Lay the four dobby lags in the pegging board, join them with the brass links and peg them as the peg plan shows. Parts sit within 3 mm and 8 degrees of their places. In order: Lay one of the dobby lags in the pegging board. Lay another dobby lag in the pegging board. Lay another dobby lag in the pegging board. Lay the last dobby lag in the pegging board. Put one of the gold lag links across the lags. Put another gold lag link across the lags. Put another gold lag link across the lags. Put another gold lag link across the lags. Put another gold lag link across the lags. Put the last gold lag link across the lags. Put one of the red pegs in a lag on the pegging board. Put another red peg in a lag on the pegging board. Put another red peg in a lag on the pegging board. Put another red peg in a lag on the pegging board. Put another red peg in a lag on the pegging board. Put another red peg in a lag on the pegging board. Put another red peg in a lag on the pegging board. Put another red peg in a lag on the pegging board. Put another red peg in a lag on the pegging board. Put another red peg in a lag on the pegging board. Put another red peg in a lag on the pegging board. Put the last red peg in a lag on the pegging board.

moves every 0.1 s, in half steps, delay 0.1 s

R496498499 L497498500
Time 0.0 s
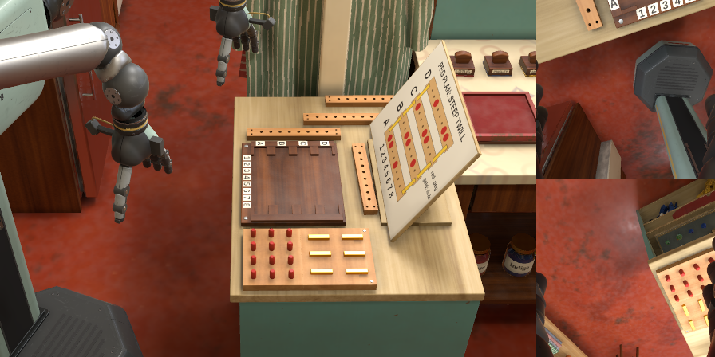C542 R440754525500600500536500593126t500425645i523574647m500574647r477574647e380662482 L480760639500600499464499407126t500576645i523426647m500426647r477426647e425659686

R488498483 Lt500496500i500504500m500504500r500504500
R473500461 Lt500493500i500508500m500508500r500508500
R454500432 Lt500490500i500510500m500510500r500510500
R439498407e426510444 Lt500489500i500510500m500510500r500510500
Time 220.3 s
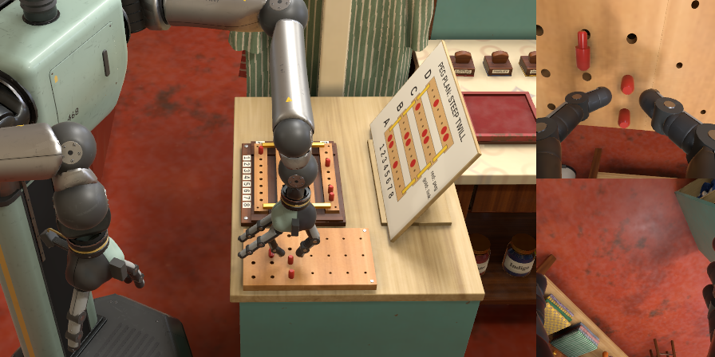C542 R434754455500600500544500590126t500425645i523574647m500574647r477574647e360676451 L512815541497600500600503502021t500520645i523397629m500481647r477397629e506711608

L499520501t500495500m500505500
L500514503t500495500
Lt500495500m500505500
Lt500495500m500505500
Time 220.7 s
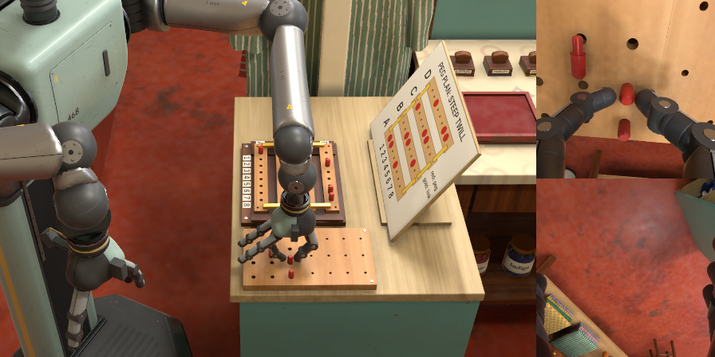C542 R434754455500600500544500590126t500425645i523574647m500574647r477574647e360676451 L512818541497600500600503502012t500516645i523397629m500486647r477397629e506713607

Lt500495500m500505500
Lt500498499m500502499
L499500501t500498499i500502502m500505498r500503502
L499492501i500503503r500504503
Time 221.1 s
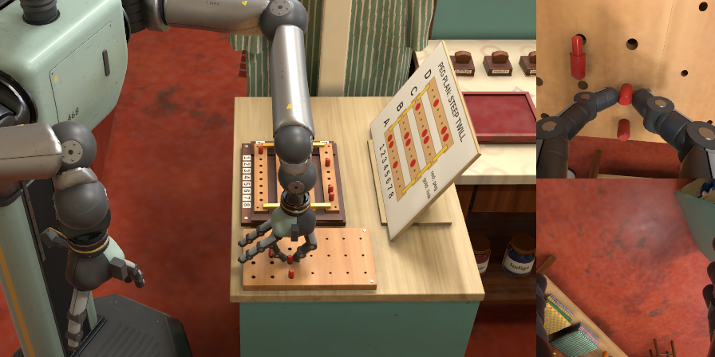C542 R434754455500600500544500590126t500425645i523574647m500574647r477574647e360676451 L512818541497600500600503502009t500514645i523398629m500487647r477398630e506713607

L497476503t500496499i500504504m500506498r500505504
L497460509r500505504
L495452520
L492460547i500501501r500504503
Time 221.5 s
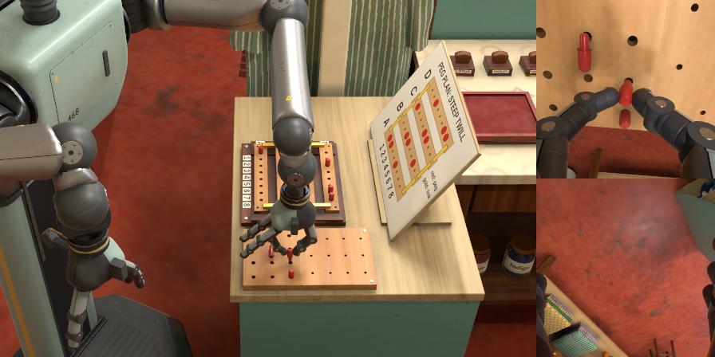C542 R434754455500600500544500590126t500425645i523574647m500574647r477574647e360676451 L512811543497600500600503502008t500514645i523403634m500487647r477404634e507709610

L484480587
L478494617e513486603
L474500627
L476498628
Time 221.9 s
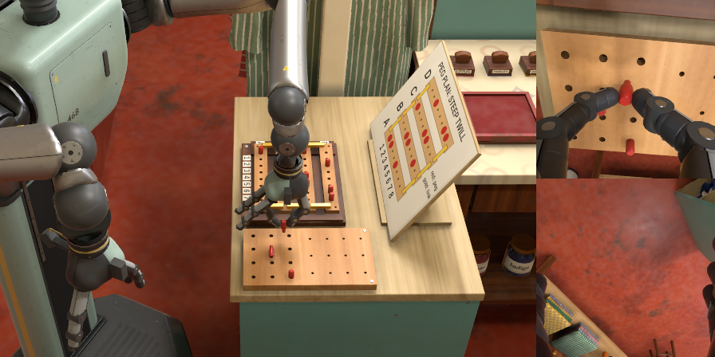C542 R434754455500600500544500590126t500425645i523574647m500574647r477574647e360676451 L508808565497600500600503502008t500514645i523403634m500487647r477406636e509706632

L476498625
L475498622
L475500622e472502617
L474500627e461504620
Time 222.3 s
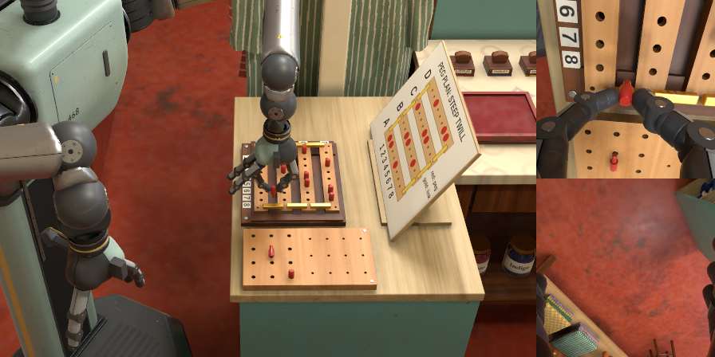C542 R434754455500600501544500590126t500425645i523574647m500574647r477574647e360676451 L502808592497600500600503502008t500514645i523403634m500487647r477406636e505706660

L474500624e450510623
L477500615e444516609
L480500594
L484506570
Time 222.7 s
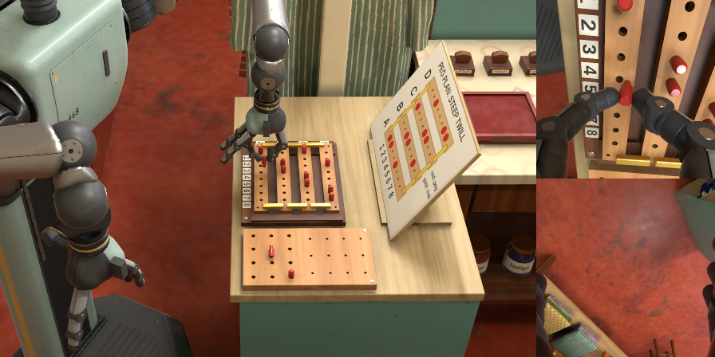C542 R434754455500600500544500590126t500425645i523574647m500574647r477574647e360676451 L497808617497600499600503502008t500514645i523403634m500487647r477406636e492710684

L489514544
L495514523
hold
L499502501
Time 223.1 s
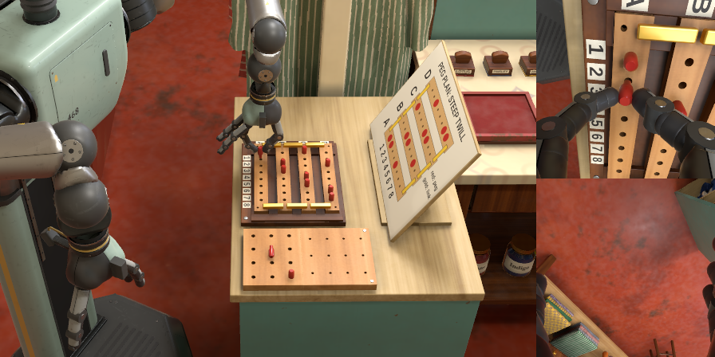C542 R434754455500600500544500590126t500425645i523574647m500574647r477574647e361676451 L496811623497600500600503502008t500514645i523403634m500487647r477406636e488712690

hold
hold
hold
L500500497501500501500
L501502496
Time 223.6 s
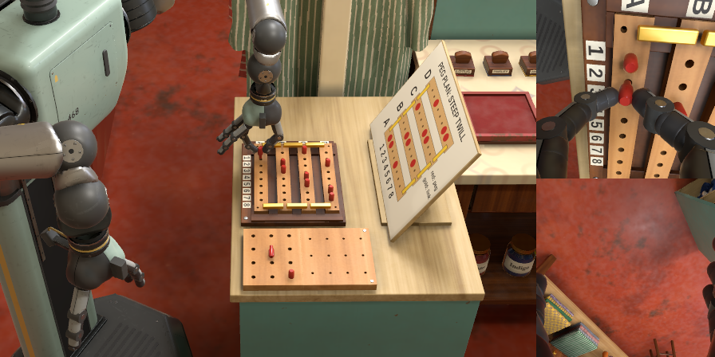C542 R434754455500600500544500590126t500425645i523574647m500574647r477574647e361676451 L496811623497600500600503502008t500514645i523403634m500487647r477406636e488712689

L501504499
L499504501
L497506503
hold
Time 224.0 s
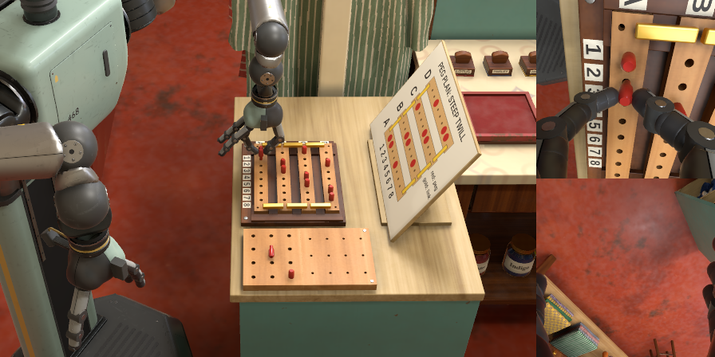C542 R434754455500600500544500590126t500425645i523574647m500574647r477574647e361676451 L496812623496600501600504502008t500514645i523403634m500487647r477406636e489713689

hold
L499500499501500499500
hold
hold
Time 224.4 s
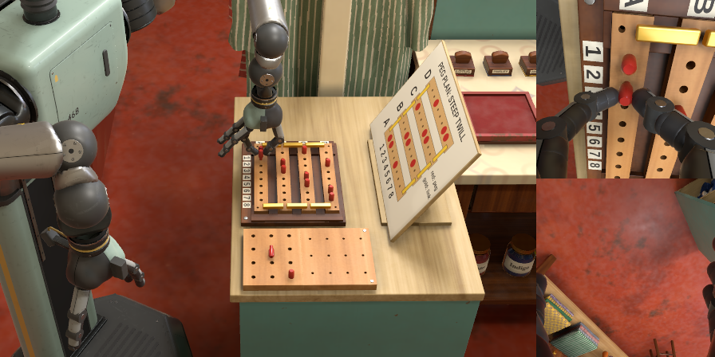C542 R434754455500600500544500590126t500425645i523574647m500574647r477574647e361676451 L496813622497600501600503502008t500514645i523403634m500487647r477406636e490712688

L499502501
L499506501t500497499m500504499r500501501
L499510501500500503500t500499500m500501500r500501500
L499508501t500501500m500499500r500499500
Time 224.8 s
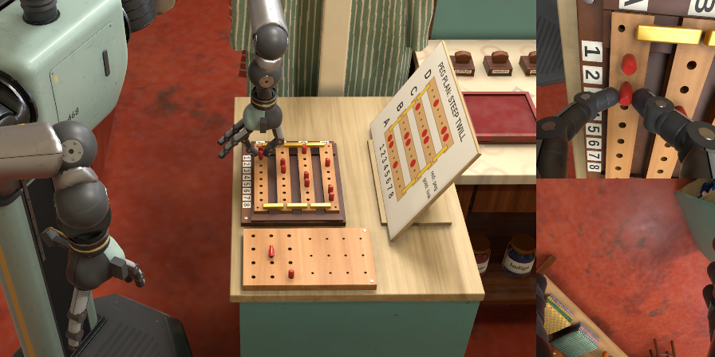C542 R434754455500600500544500590126t500425645i523574647m500574647r477574647e361676451 L496814622497600501600503502009t500514645i523403634m500487647r477406636e490713687

L500504500r500499499
Lt500501500
Lt500502500m500499500r500501500
Lt500503500m500497500
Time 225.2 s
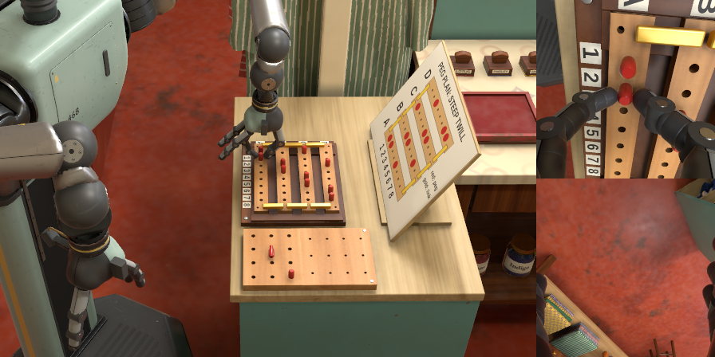C542 R434754455500600500544500590126t500425645i523574647m500574647r477574647e361676451 L497815622496600502600504502012t500515646i523403634m500486647r477406636e490713687

Lt500506500i500498499m500494500r500497498
L499496499t500505499i500497497m500496499r500494496
L500478492i500496496r500494495
L502462477r500495496
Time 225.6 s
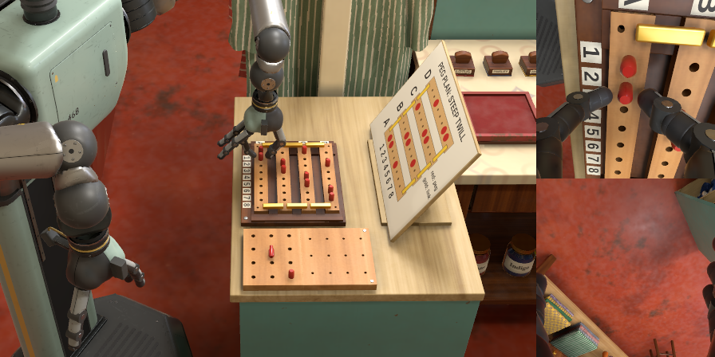C542 R434754455500600500544500590126t500425645i523574647m500574647r477574647e361676451 L497813622496600501600504502021t500520645i523403634m500481646r477401632e490712687

L508472442i500497498
L514490409r500497498e559474402
L518498391500500500500i500496497e560476386
L518500385499500499500i500496496e550486382
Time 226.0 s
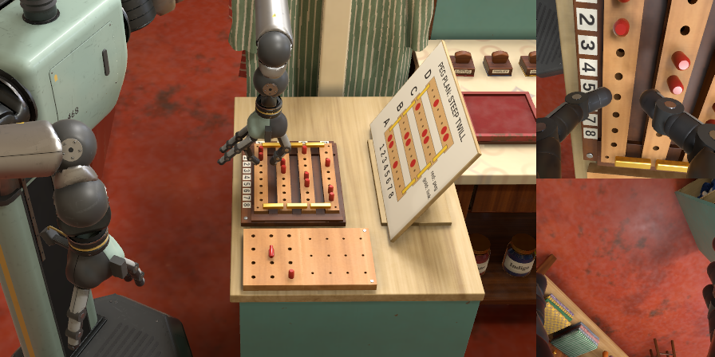C542 R434754455500600500544500590126t500425645i523574647m500574647r477574647e361676451 L500810604496600501600504502022t500521645i523400632m500481646r477397629e501707669

L518498385e540492384
L516498389i500497497e529496385
L516498389
L518498385
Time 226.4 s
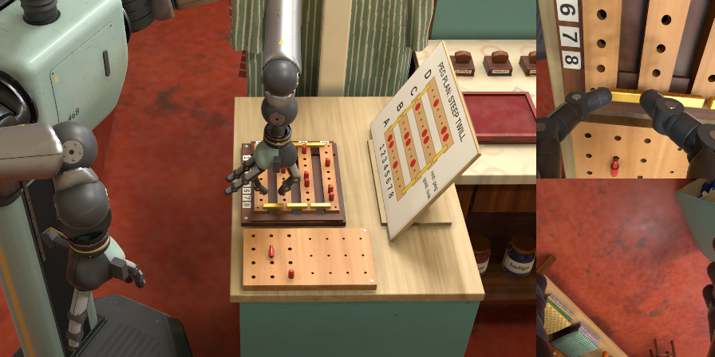C542 R434754455500600500544500590126t500425645i523574647m500574647r477574647e360676451 L504810578496600501600504502022t500521645i523400632m500481646r477397629e508706643

L519498386499500499500
L519498386
L516500389497500497500
L516498389e483506393
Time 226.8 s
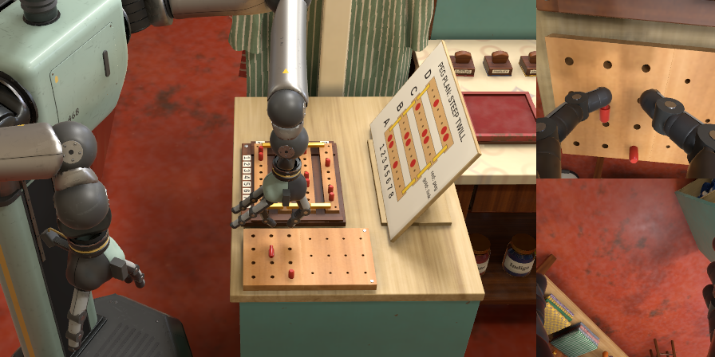C542 R434754455500600500544500590126t500425645i523574647m500574647r477574647e360676451 L509810552496600501600504502022t500521645i523400631m500481646r477397629e508708619

L515500399e477506399
L513504416e475510413
L510514443
L506520467
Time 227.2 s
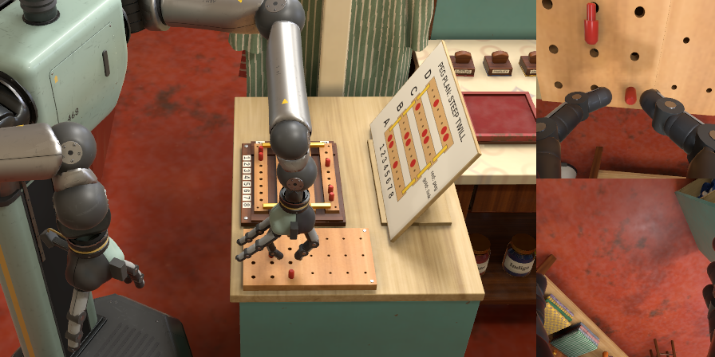C542 R434754455500600500544500590126t500425645i523574647m500574647r477574647e360676451 L512811533497600501600503502022t500521645i523400631m500481646r477397629e503710600

L504514487
L500504500
hold
hold
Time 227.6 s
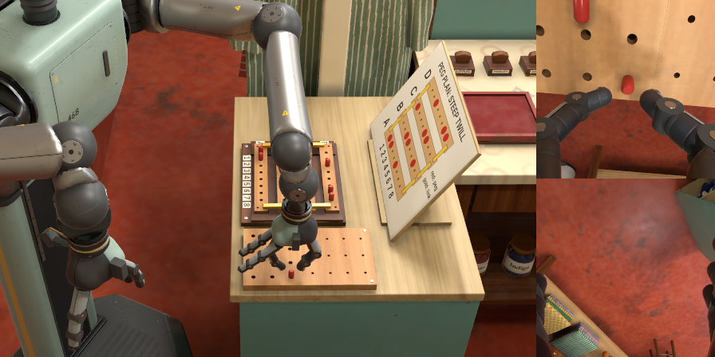C542 R434754455500600500544500590126t500425645i523574647m500574647r477574647e360676451 L512814531497600500600503502022t500521645i523400631m500481646r477397629e503711598

hold
hold
hold
L502498504
hold
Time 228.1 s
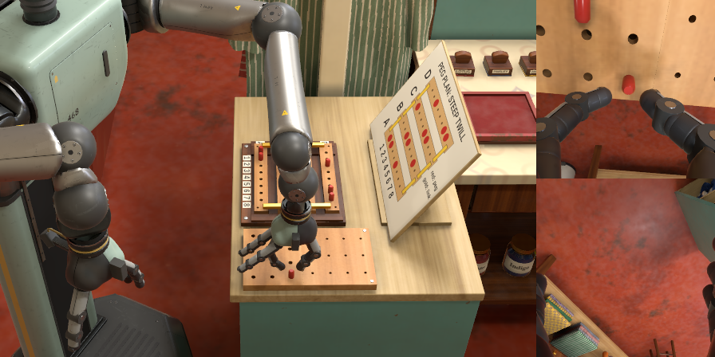C542 R434754455500600500544500590126t500425645i523574647m500574647r477574647e360676451 L512814531497600500600503502022t500521645i523400631m500481646r477397629e503711598

hold
hold
L499506504
L499516504t500499500i500498498m500501500
L499520504t500495500m500504500
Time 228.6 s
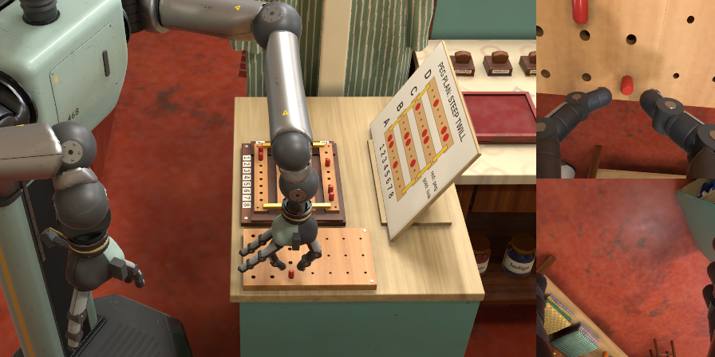C542 R434754455500600500544500590126t500425645i523574647m500574647r477574647e360676451 L513815531497600500600503502022t500521645i523400631m500481646r477397629e503713598

L499518501
L499510501t500495500m500504500
Lt500495500m500504500
Lt500495500m500504500
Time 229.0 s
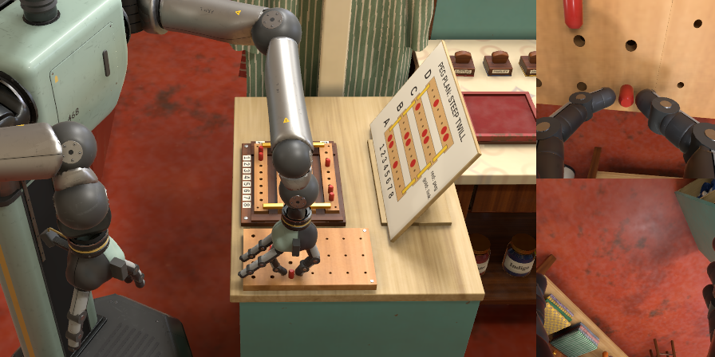C542 R434754455500600500544500590126t500425645i523574647m500574647r477574647e360676451 L513818531497600500600503502013t500516645i523400632m500485646r477397629e503714598

Lt500495500m500504500
Lt500499500m500501500
L497496503t500499499i500499499m500504498r500502502
L497484503t500497499i500501500m500506498r500503503
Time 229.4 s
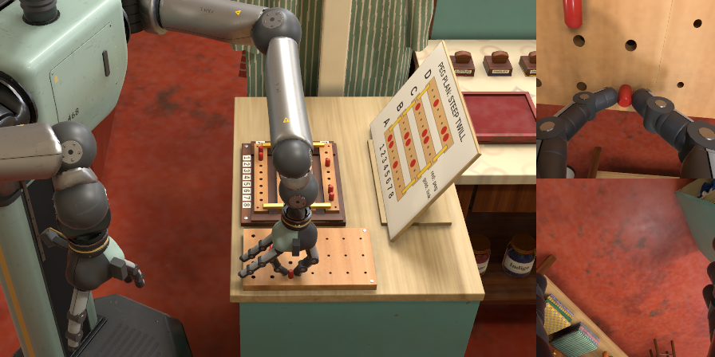C542 R434754455500600500544500590126t500425645i523574647m500574647r477574647e360676451 L513818531497600500600503502010t500514645i523400632m500486647r477398629e503714598

L499470504i500501501r500504503
L497458509t500496499r500503503
L495454523i500499499r500502502
L489468556r500504503
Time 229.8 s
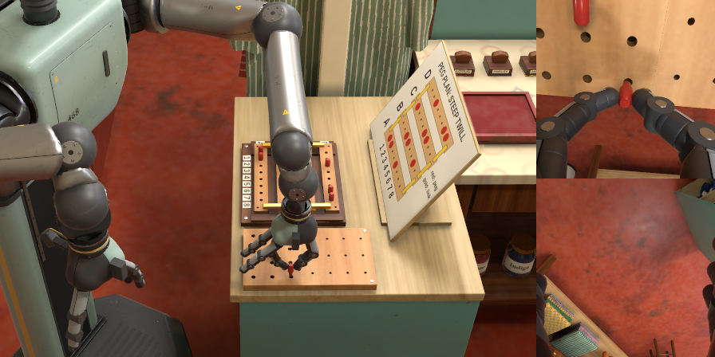C542 R434754455500600500544500590126t500425645i523574647m500574647r477574647e360676451 L512811532497600500600503502008t500514645i523403634m500487647r477402633e504709601

L480488591r500502502
L477496612i500502501r500501501
L474498618e517488604
L474498618i500504502
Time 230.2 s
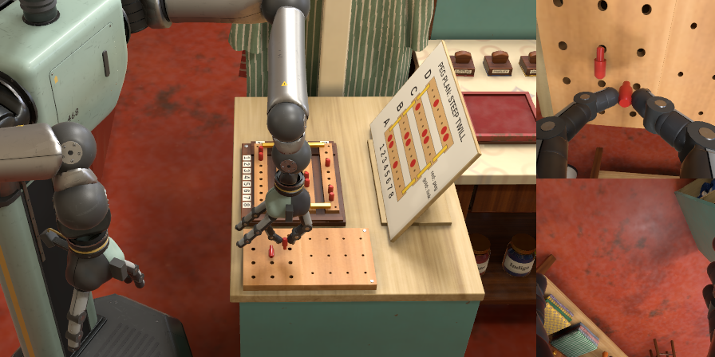C542 R434754455500600500544500590126t500425645i523574647m500574647r477574647e360676451 L508808552497600500600503502008t500513645i523404635m500487647r477405636e509706623

L474498615
L472500617
L474500615
L475500617
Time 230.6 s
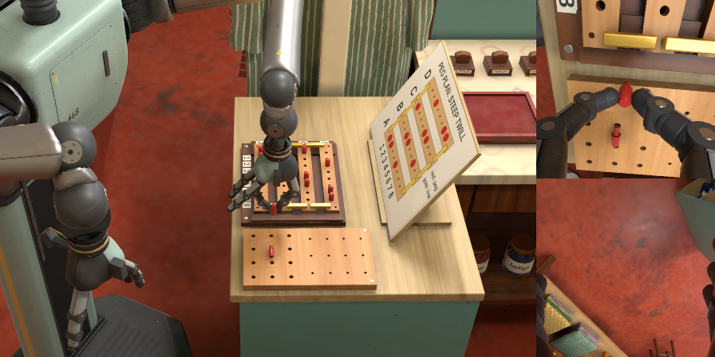C542 R434754455500600501544500590126t500425645i523574647m500574647r477574647e360676451 L502808577497600499600503502008t500513645i523407636m500487647r477403634e508706648

L477498612e474500607
L479500593e473500587
L481502573
L487510548
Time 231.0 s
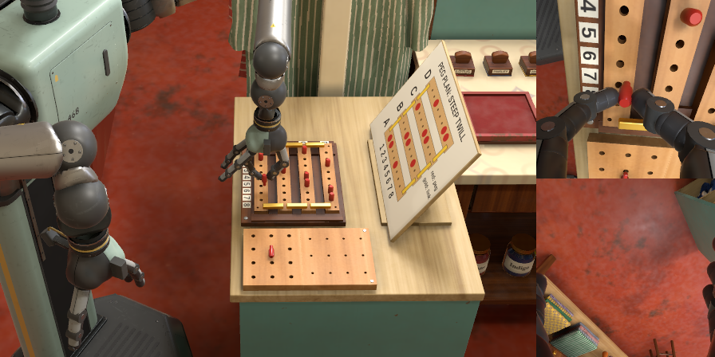C542 R434754455500600500544500590126t500425645i523574647m500574647r477574647e361676451 L497808599497600499600503502008t500513645i523407636m500487647r477403634e501707668

L494516530
L496512516
L497504506
hold
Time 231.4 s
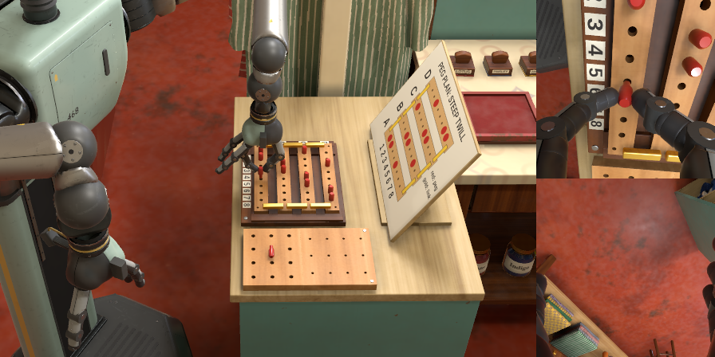C542 R434754455500600500544500590126t500425645i523574647m500574647r477574647e361676451 L496811605497600500600503502008t500513645i523407636m500487647r477403634e500709672

hold
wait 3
L499498499
hold
hold
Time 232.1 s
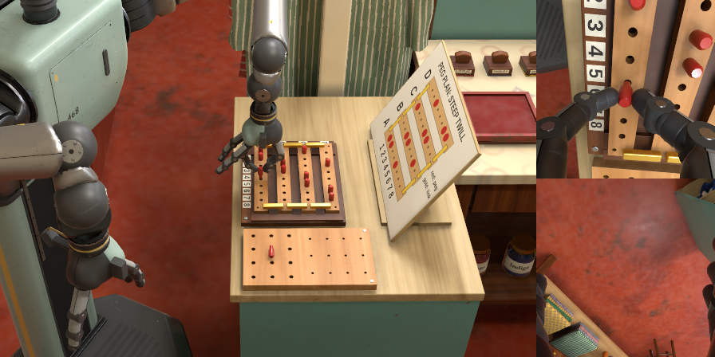C542 R434754455500600500544500590126t500425645i523574647m500574647r477574647e361676451 L496811605497600500600503502008t500513645i523407636m500487647r477403634e500709671

hold
L499500501
L500502500499500499500
L500504500
L499504501
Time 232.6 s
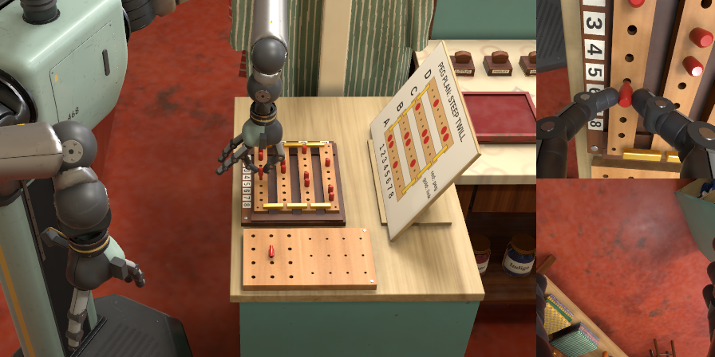C542 R434754455500600500544500590126t500425645i523574647m500574647r477574647e361676451 L496812605498600500600502502008t500513645i523407636m500487647r477403634e500709672

L499504501
L499506501
hold
hold
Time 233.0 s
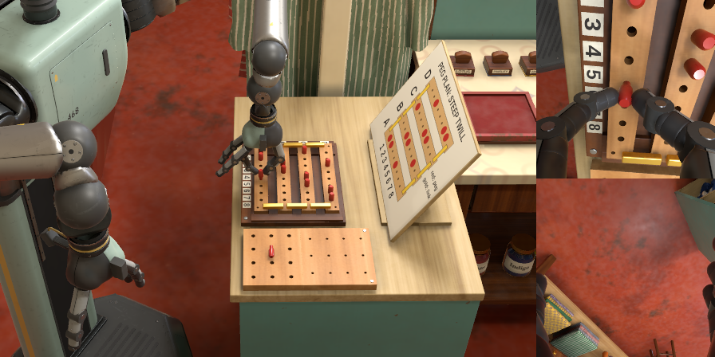C542 R434754455500600500544500590126t500425645i523574647m500574647r477574647e361676451 L496813605498600499600502502008t500513645i523407636m500487647r477403634e500710671

hold
L499504501499500501500
L499508501497500503500t500498499m500504499
L500510503499500504500t500499500m500501500
L500510503t500501500m500499500
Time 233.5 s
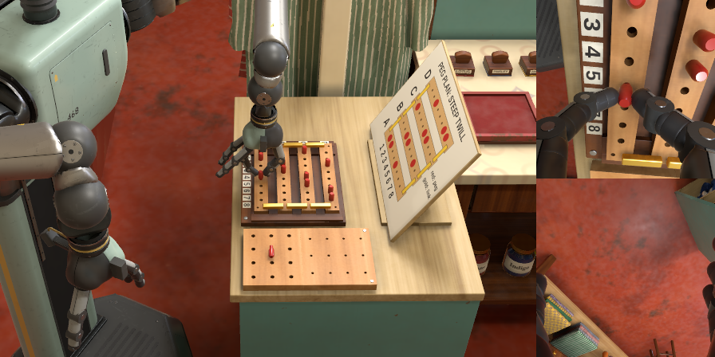C542 R434754455500600500544500590126t500425645i523574647m500574647r477574647e361676451 L496814605496600498600504502009t500514645i523407636m500487647r477403634e500711672

L499506501499500501500
Lt500501500m500499500
Lt500502500m500499500
Lt500504500m500497500
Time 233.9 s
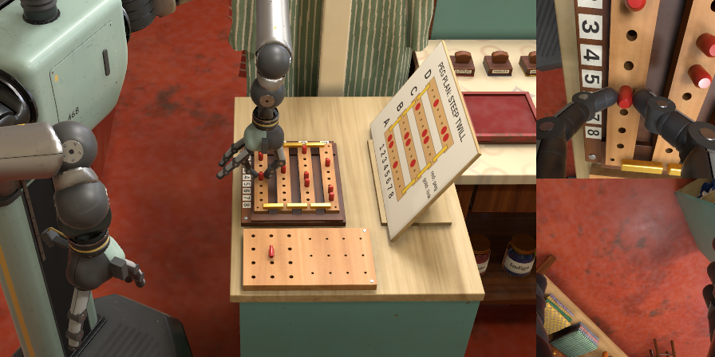C542 R434754455500600500544500590126t500425645i523574647m500574647r477574647e361676451 L497815605495600498600505502011t500515645i523407636m500486647r477403634e500712672

Lt500506500i500497498m500495500r500498498
L499496501i500494496r500496497
L499478501i500492495r500496496
L499460501i500493495r500496497
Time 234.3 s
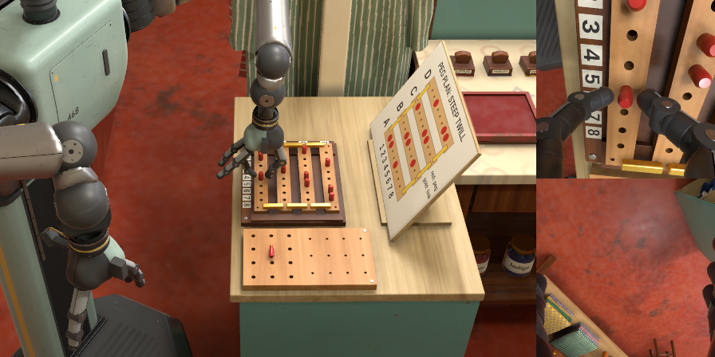C542 R434754455500600500544500590126t500425645i523574647m500574647r477574647e361676451 L497815605495600498600505502020t500520645i523404634m500481647r477403634e499711673

L499456501r500496496
L499462501
L499478501i500498498
Lr500498498
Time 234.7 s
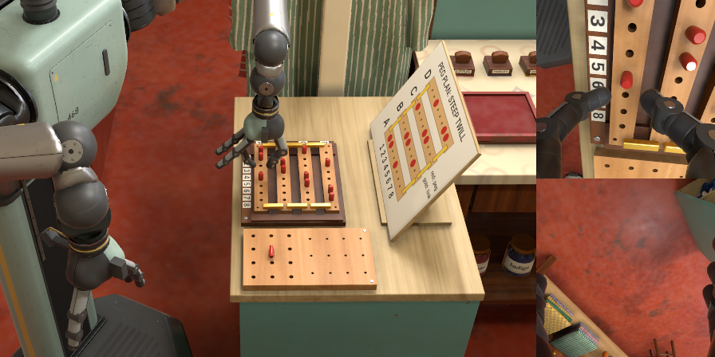C542 R434754455500600500544500590126t500425645i523574647m500574647r477574647e361676451 L497806605495600498600505502022t500521645i523400631m500481647r477403634e498708675

hold
Lr500498498
L497498500r500495496
Lt500508502m500492502
